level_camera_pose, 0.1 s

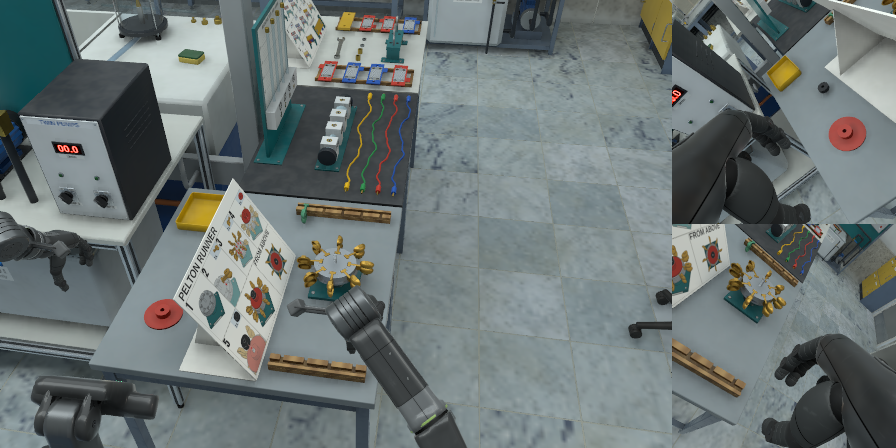R 16 954 742, 0 100 0, 17 0 98, 43, tips 15 18 125, 23 75 126, 7 76 126, -10 40 66, -21 39 59. L -579 924 897, 0 100 0, -26 0 -96, 62, tips 15 -8 124, 24 -85 126, 7 -85 125, -10 -40 66, -21 -39 59. Base. Camera 1210, -1 66 75, 100 2 0
R504739436500600500517500598043t500500500i500500500m500500500r500500500l500500500 L355731474500600500474500404062t500500500i500500500m500500500r500500500l500500500 B500500500

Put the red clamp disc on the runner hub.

L363741483500600500467500406062
